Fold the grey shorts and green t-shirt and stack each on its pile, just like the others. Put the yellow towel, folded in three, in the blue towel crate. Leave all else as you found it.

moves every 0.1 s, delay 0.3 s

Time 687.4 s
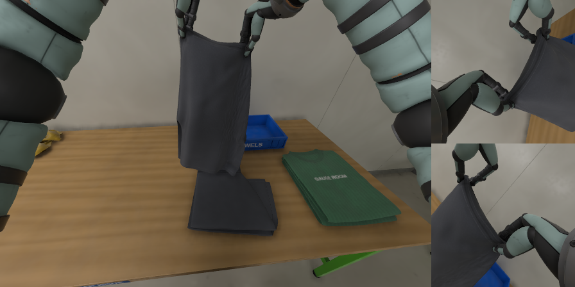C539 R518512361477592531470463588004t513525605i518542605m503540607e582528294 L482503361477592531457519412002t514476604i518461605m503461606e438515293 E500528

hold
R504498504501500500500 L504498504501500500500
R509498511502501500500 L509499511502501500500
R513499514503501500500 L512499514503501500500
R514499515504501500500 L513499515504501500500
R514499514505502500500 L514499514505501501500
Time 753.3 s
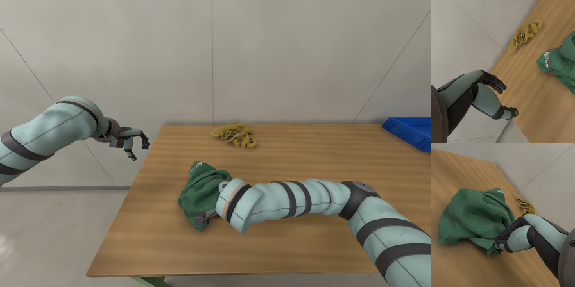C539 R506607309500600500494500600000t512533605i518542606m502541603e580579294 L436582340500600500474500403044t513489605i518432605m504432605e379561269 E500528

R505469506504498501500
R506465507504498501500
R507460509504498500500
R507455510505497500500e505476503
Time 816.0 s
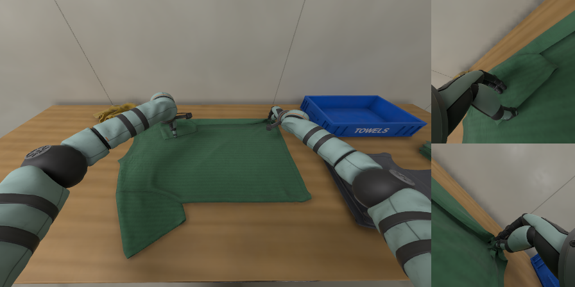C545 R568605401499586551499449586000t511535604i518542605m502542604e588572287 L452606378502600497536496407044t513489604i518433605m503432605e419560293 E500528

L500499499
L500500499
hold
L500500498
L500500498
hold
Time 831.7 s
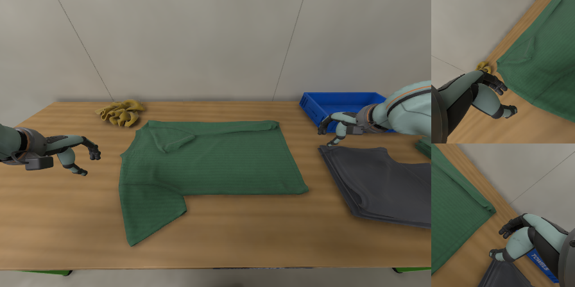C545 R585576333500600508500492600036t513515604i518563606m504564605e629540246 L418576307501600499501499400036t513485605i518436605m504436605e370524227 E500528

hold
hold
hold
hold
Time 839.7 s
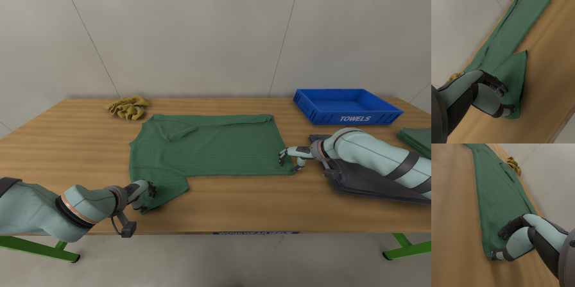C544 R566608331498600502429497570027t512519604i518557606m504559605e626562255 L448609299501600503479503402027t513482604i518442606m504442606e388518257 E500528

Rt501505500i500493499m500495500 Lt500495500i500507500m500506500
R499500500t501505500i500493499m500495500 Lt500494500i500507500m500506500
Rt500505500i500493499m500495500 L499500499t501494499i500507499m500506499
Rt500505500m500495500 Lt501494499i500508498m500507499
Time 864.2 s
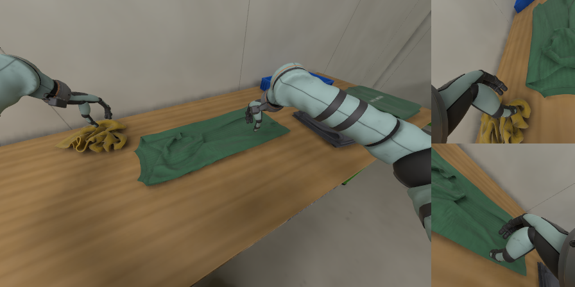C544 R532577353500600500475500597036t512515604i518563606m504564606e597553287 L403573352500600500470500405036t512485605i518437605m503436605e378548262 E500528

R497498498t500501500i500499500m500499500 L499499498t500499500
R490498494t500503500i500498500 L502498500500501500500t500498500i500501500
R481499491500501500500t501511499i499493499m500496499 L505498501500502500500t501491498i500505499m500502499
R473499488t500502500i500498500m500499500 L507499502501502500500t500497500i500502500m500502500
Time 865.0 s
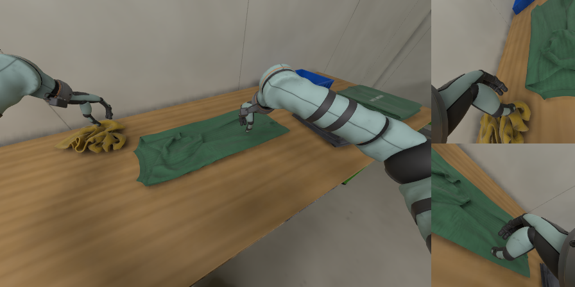C544 R523578350500600500476500597026t513521604i518559605m504561605e591552290 L404572353500600500468500405028t513480604i518440605m503438605e377549262 E500528

R455501481501502500500 L511504506500503499500m500500501
R456502481 L511504506501503499500
R457502481500501501500 L511505506501504500500
R458501481500502501500 L510506506501504500500
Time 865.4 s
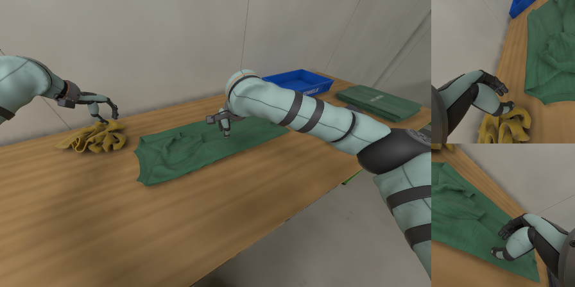C544 R504578343500600501478499598028t513519604i518559605m504560605e579550295 L408574355500600501463501407025t513478604i518442605m503439605e380550266 E500528

R458502482 L511506506501504500500
R459503483501502500500 L511507506501504500500
R461504483 L511509507501503500500
R462505482500501501500 L511510507501503500500
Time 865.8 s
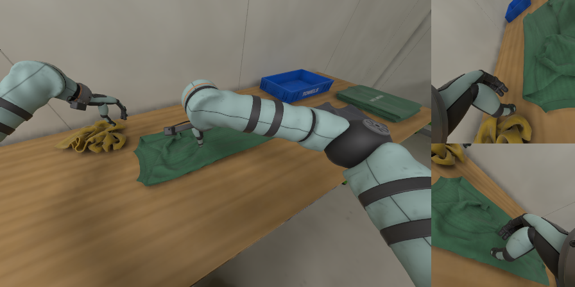C544 R484580335500600501481499598029t513518604i518560605m504560605e562547297 L412577359501600502458502409029t513482604i518440606m503440606e383553269 E500528

R462507483500502501500 L511512507501504500500
R465514484 L511517506501504500500
R467520485500501500500 L510521507501503500500
R472524487500502501500 L509523507501503500500
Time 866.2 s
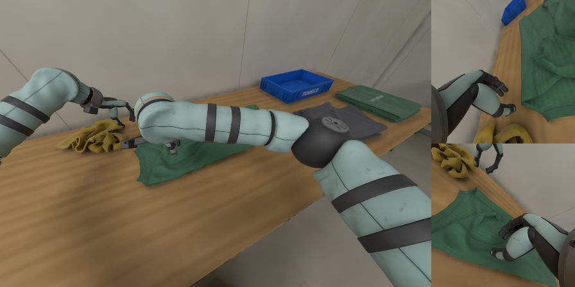C544 R466582327500600501483499599029t513518604i518560605m504560605e545546296 L417582362502600503453503412029t513482604i518440606m503440606e386556273 E500528

R477524489 L508523505500503500500
R481521491 L508520504500502500500
R486517492500501500500 L506515503501501500500
R493509495 L504508501501501500500
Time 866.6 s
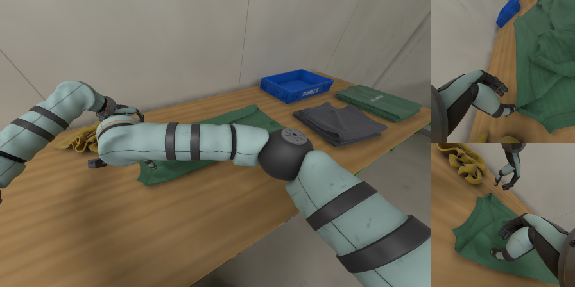C544 R451591321500600501486499599029t513518604i518560605m504560605e529550292 L421592366502600503448504414029t513482604i518440606m503440606e390562276 E500528

hold
hold
hold
R501506499e499501499 L502505498
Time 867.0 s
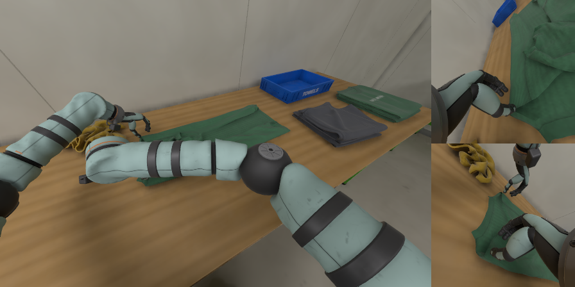C544 R444599319501600501488499599029t513518604i518560605m504560605e522554288 L423599368502600504446504416029t513482604i518440606m503440605e392566277 E500528

R500513500500499501500e499500499 L503512497
R500515501e498498499 L503515496
R501513501e497497499 L503514496
R501507500e498499499 L502507498
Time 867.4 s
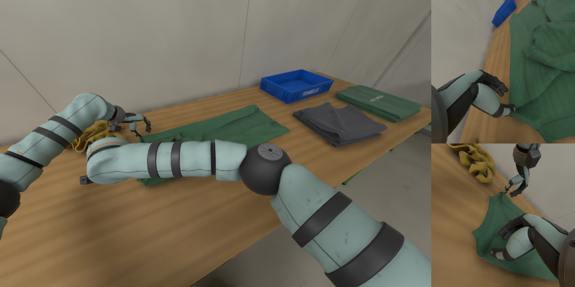C544 R444601319500600501487499599029t513518604i518560605m504560605e522554288 L423601368502600504446504416029t513482604i518440606m503440605e392566277 E500528

hold
hold
L501498498
hold
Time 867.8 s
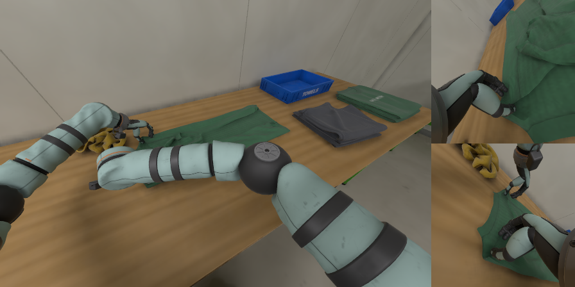C544 R444607319500600501487499599029t513518604i518560605m504560605e522553288 L424607367502600504446505416029t513482604i518440606m503440605e392569276 E500528

R501499498 L501499499
R501500498 L501499499
R501501499 L501499499
R502501499 L501499498
L501500498
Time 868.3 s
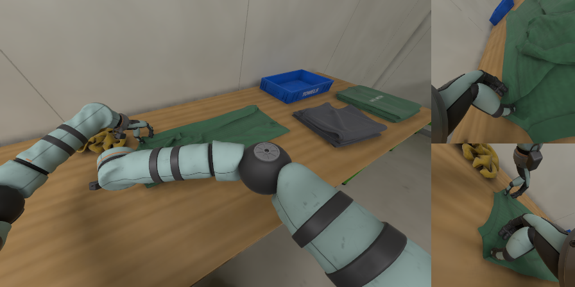C544 R444607319500600501487499599029t513518604i518560605m504560605e522553288 L424607367502600504446505416029t513482604i518440606m503440605e392569276 E500528

R501499499
L501499499
R501500499t500500501 L501499499
Rm500501500 L501500499
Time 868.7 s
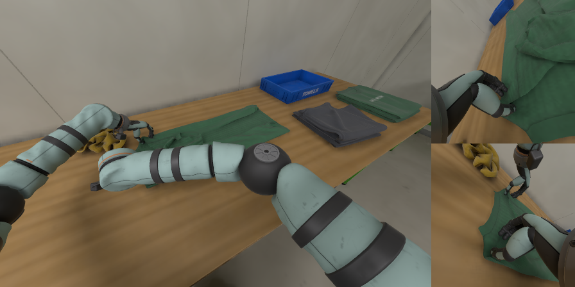C544 R444608319500600501487499599029t513518604i518560605m504560605e522553288 L424608367502600504446505416029t513482604i518440606m503440605e392570276 E500528

Li500500499
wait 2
Rm499501501
hold
Rt500504500i500498500m500498501 Lt500497500i500501501m500503500
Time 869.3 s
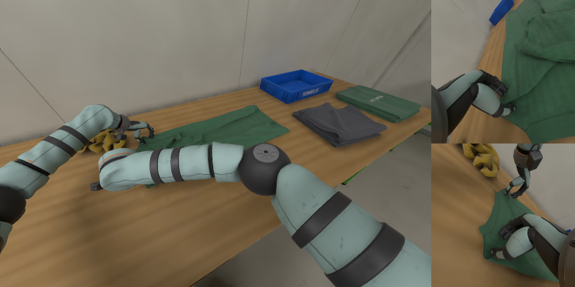C544 R444608320500600501487499599029t512519605i518560605m504560605e521553288 L424608367502600504446505416029t513482604i518440605m503440605e392570276 E500528

Rt500506500i500496500m500495500 Lt500495500i500503501m500505500
Rt500506500i500496500m500495500 Li500504500m500505500
Rt500506500i500496500m500494500 L501500499t500495500i500506500m500505500
Rt500506500i500496500m500495500 Lt500496500i500506500m500506500
Rt500506500i500496500m500494500 Lt500496500i500505500
Rt500507499i500495500m500494499 Lt500496500i500506500m500506500
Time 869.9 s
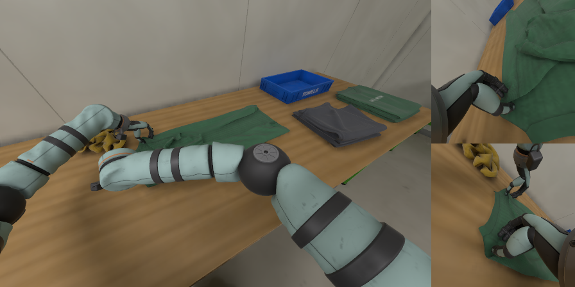C544 R444608320500600501487499599021t512523605i518557605m503557605e521553288 L424608367503600504446505416023t513478604i518442606m503443605e392570276 E500528

R501500499t500507499i500495500m500494499 Lt499496500i500506500m500506500
Rt500507499i500495500m500494500 Lt499496500i500506500m500506500
R501500499i500495500m500495500 Lt500495500i500507500m500506500
Rt501505500i500495500m500495500 Lt500495500i500507500m500506500
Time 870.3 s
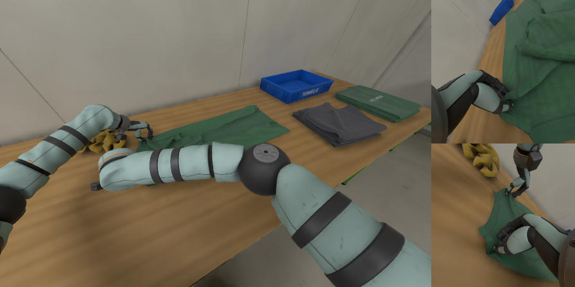C544 R444608320500600501487499599009t512529605i518551605m503551605e521553288 L424608367503600504446505416011t513473605i518449606m503449606e392570276 E500528

Rt501505500i500495500m500494500 Lt500495500i500508499m500506500
Rt501505500i500494500m500499500 Lt500494499i500508497m500506499
Rt501507499i500494498 Lt500494499i500504499m500502499
Rt501506499i500496499m501497499 Lt502485495i498511496m501505497
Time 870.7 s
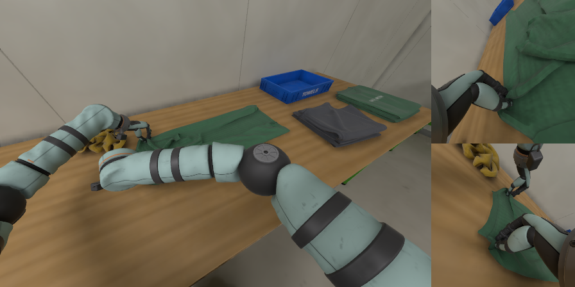C544 R444608320500600501487499599000t512534605i518545606m503547606e521554288 L424608367503600504446505416002t512470605i518455606m503455606e392570276 E500528

Rt502514495i499492497m501493498 Lt503474489i497517492m501509495
Rt504527489i498485493m501488495 Lt504467483i497522488m501512493
Rt505534482i497480489m501486493
Rt505534483m501486493
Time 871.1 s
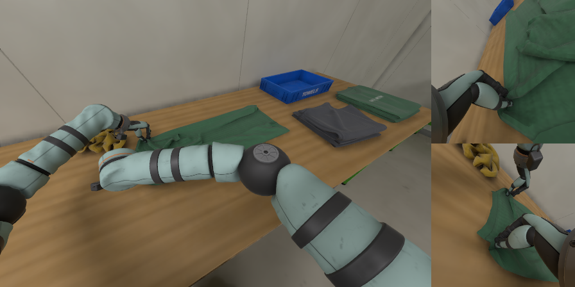C544 R444608320500600501487499599000t512535606i518541605m503546606e521554288 L424608367503600504446505416000t512470606i518458606m503457606e392570276 E500528

hold
R501500499
hold
hold
hold
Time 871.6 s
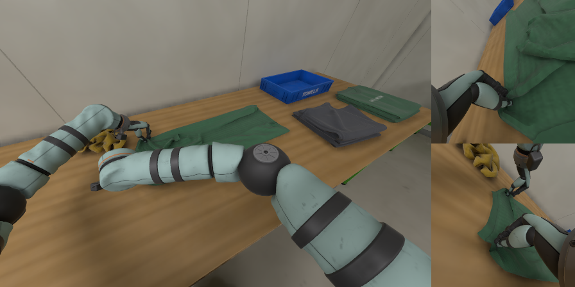C544 R444608320500600501487499599000t510537605i518537604m501545606e521553288 L424608367503600504446505416000t512469605i518457606m504457606e392570276 E500528

hold
hold
hold
hold
R501501499
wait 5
R504492501500501500500 L503491500499499500500
R506483503 L505483501499498500500
R507478503500502500500m504485493 L506478501499497501500
R507478502 L507478500
R505486500m504485493 L505485499500499500500
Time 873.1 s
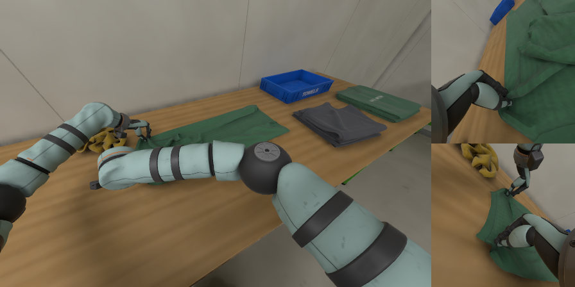C544 R444606320500600501487499599000t510539605i518537604m501545606e522553288 L425606368503600503447504415000t512469605i518457606m505457606e393569276 E500528

hold
hold
hold
hold
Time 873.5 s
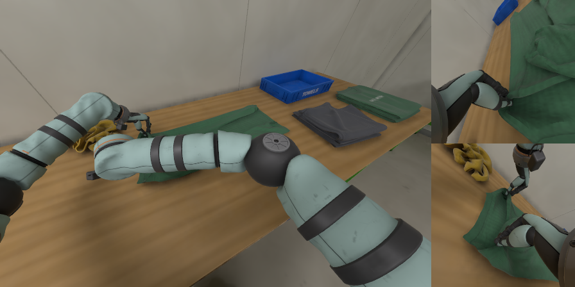C544 R446599321500600501489499599000t510539605i518538604m501545607e524549289 L427599368502600502449503414000t512469605i518457606m505457606e393565278 E500528

R501498498 L501498498
hold
hold
hold
hold
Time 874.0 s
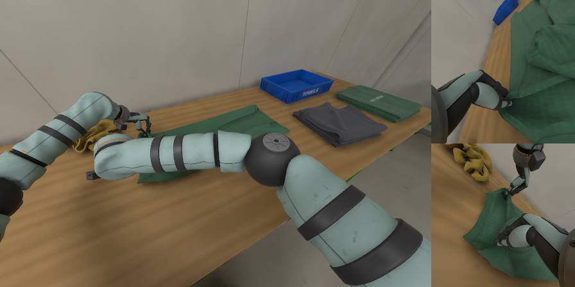C544 R446599321500600501489499599000t511539605i518538604m501545607e524548289 L427599368502600502449503414000t512469605i518457606m505457606e393565278 E500528

hold
R504492500500501500500 L503492500500499501500
R507485501500502500500 L506485502
R509479502500503501500 L509479503499498501500
R512476503500504500500 L511476504499497501500
R514475504499504500500 L513474505499497501500
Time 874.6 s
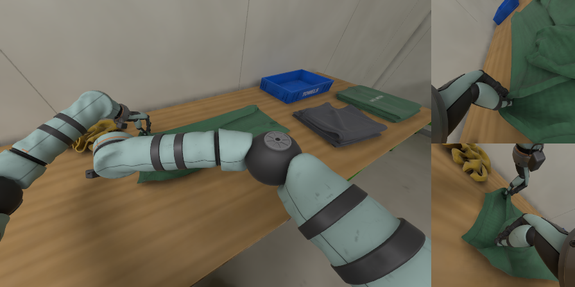C544 R447597321500600501490499599000t511539605i518538604m501545607e524548289 L427597368501600502450503413000t512469605i518457606m505457606e393565278 E500528

R515474505499504500500 L514474506499497501500
R516475505500504500500 L515474507500497501500
R516475505500504500500 L516475507500496500500
R517476506500504500500 L517476507500496500500
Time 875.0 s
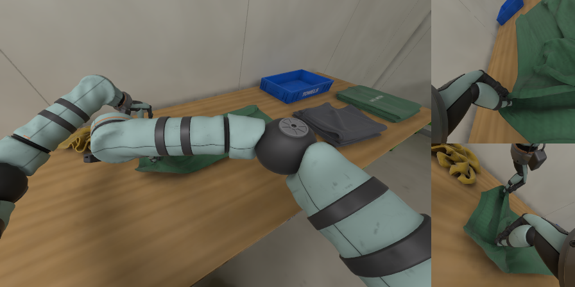C544 R452587323499600500496500600000t511539605i518538604m501545607e528542291 L432588371500600500453500411000t512469605i518457606m505457606e397560282 E500528

R518477506500504500500 L517476507500496500500
R519478506500504499500 L518478507500495500500
R519480506500504499500 L518480507501496500500
R516483505500504500500 L515483506501497500500
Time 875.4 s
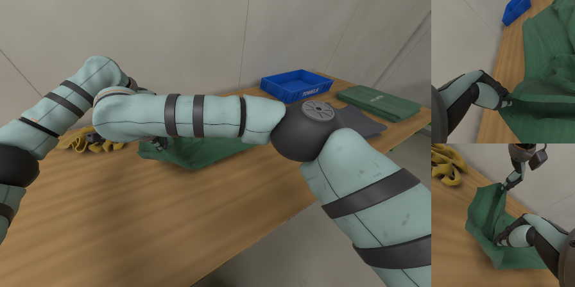C544 R459577326499600500502500600000t511539605i518538604m501545607e533536292 L439577375500600500459500409000t512469605i518457606m505457606e404553287 E500528

R512487503500503500500 L512487504500497500500
R507493501 L507492501
R503497500
hold
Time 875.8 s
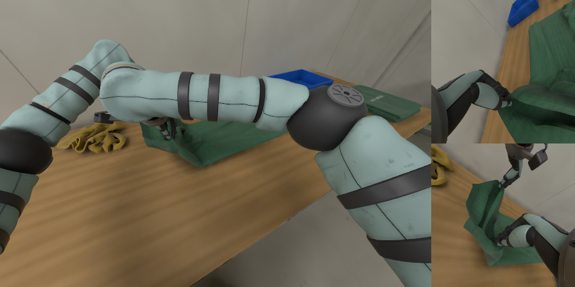C544 R466570329500600500508500600000t511539605i518538604m501545607e538530292 L445570378500600500464500407000t512469605i518458606m505457606e411548291 E500528

hold
hold
hold
hold
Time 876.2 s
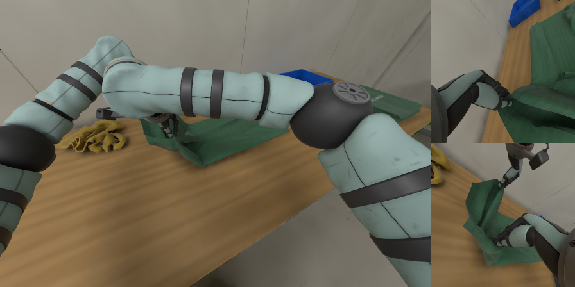C544 R467569330500600500508500600000t511539605i518538604m501545607e539529292 L446569379500600500465500406000t512469605i518458606m505457606e413547292 E500528

L501498499
hold
hold
hold
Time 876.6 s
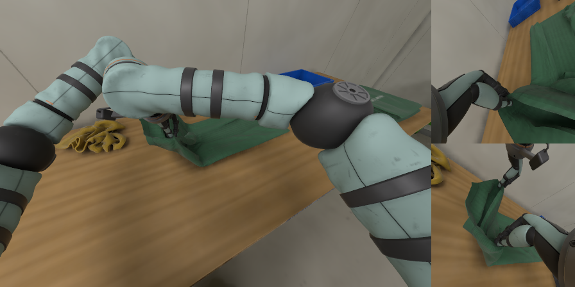C544 R467569330500600500508500600000t511539605i518538604m501545607e539529292 L446569379500600500465500406000t512469605i518458606m505457606e413547292 E500528

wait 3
R505496496500501500500 L503496499500499501500
R509494492500503500500 L504494501500498501500
R511492490500503500500 L505492502500498500500
R512491490500503500500 L505492502500498500500
R511492491500503500500 L505492502501497500500
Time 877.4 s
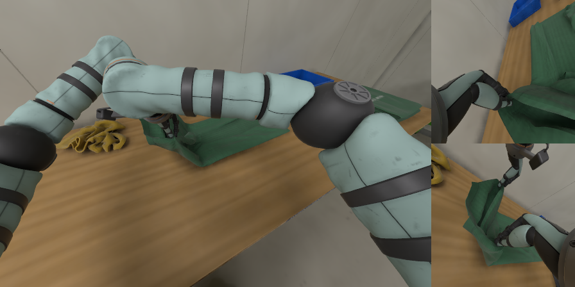C544 R468569329500600500509500600000t511539605i518538604m501545607e540529292 L447568379500600500465500406000t512469605i518458606m505457606e414546292 E500528

R510493492500503500500 L504493502
L503495500
R502498497
hold
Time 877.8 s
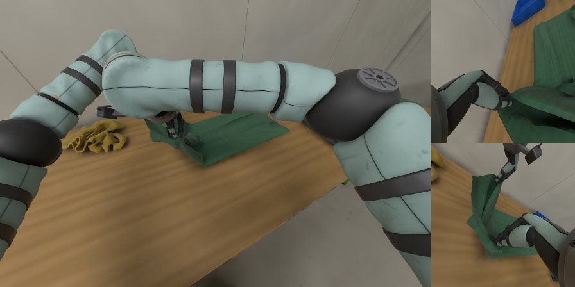C544 R472566326500600500514500599000t511539605i518538604m501545607e544525292 L448566381500600500469500405000t512469605i518458606m505457606e417544293 E500528

hold
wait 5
L501498497
hold
B501498500
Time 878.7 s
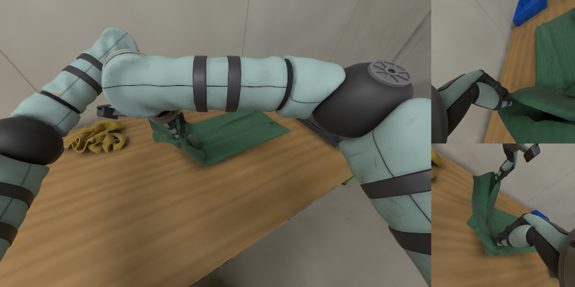C544 R473565324500600500515500599000t511539605i518538604m501545607e545523292 L449565382500600500469500405000t512469605i518458606m505457606e418544293 E500528

B505491500
B510481500
B515471500
B520463499
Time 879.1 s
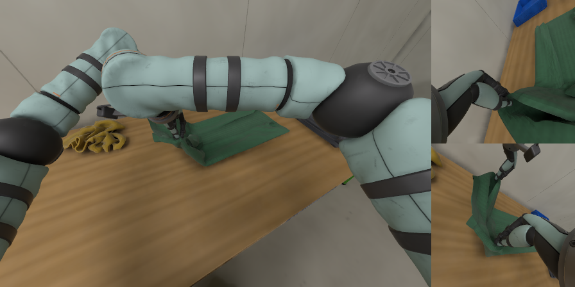C544 R473565324500600500515500599000t511539605i518538604m501545607e545523292 L449565381500600500469500405000t512469605i518458606m505457606e418544293 E500528

B524455499
B526449500
B528446500
B530444499
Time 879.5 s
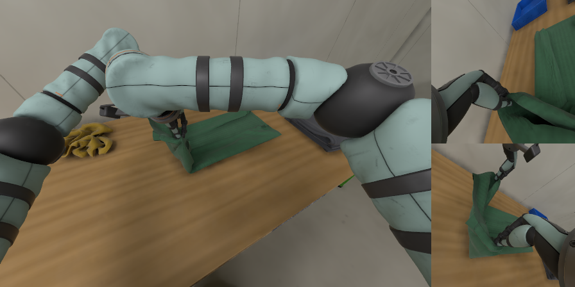C544 R474565325500600500515500599000t511539605i518538604m501545607e543524291 L450565382500600500469500405000t512469605i518458606m505457606e416544292 E500528

B530444499
B529446499
B526450499
B523456500
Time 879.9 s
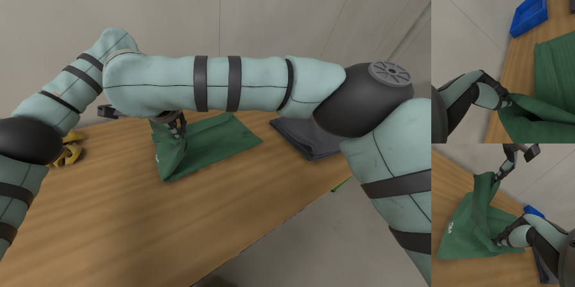C544 R473565325500600500515500599000t511539605i518538604m501545607e542524291 L449565381500600500469500405000t512469605i518458606m505457606e415544292 E500528

R499497497 B519464500
B515472500
B509482500
B504493500
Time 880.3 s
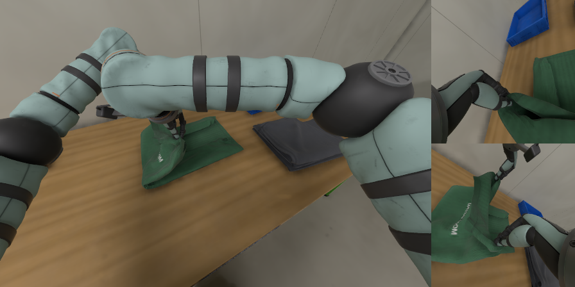C545 R473565324499600500515500599000t511539605i518538604m501545607e541523290 L448565381499600500469500405000t512469605i518458606m505457606e414544291 E500528

hold
hold
hold
hold
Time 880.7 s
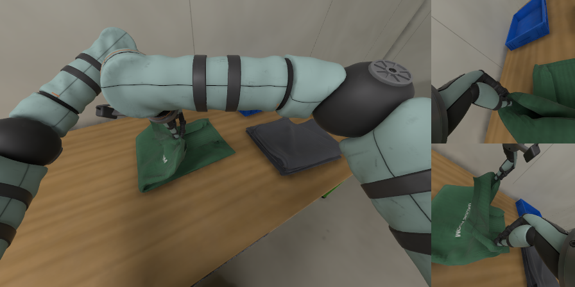C545 R473565324499600500515500599000t511539605i518538604m501545607e543523291 L448565381499600500469500405000t512469605i518458606m505457606e416544292 E500528

hold
hold
L500498498
hold
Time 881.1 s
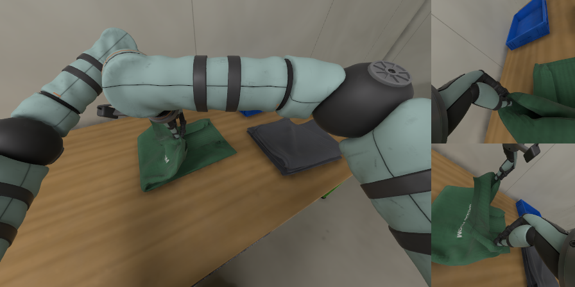C544 R473565325500600500515500599000t511539605i518538604m501545607e545523292 L449565381500600500469500405000t512469605i518458606m505457606e418544293 E500528

hold
hold
hold
R500498498 L500498497 B500499500
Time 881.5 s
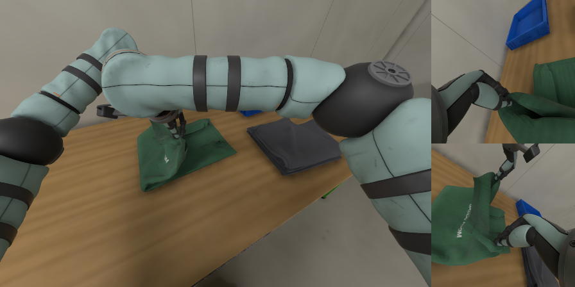C544 R473565324500600500515500599000t511539605i518538604m501545607e545523292 L449565381500600500469500405000t512469605i518458606m505457606e418544293 E500528

R498498497 L498498497 B501498500
R497498496 L497498496 B502496500
R496499496 L496498495 B504493500
R494499496 L494498495 B505491501
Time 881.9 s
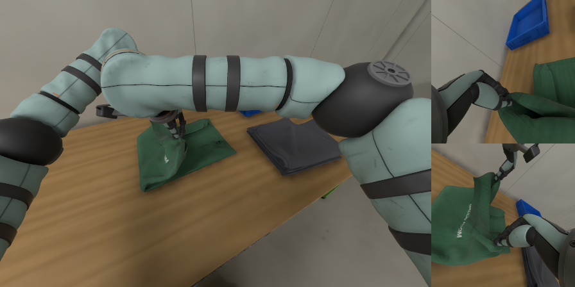C544 R473565324500600500515500599000t511539605i518538604m501545607e544523292 L448565381500600500469500405000t512469605i518458606m505457606e417544293 E500528

R492498495 L492499495 B505490501
R490498493 L490499493 B505489501
R489498492 L489497491 B506487501
R489498493 L489497492 B507487501
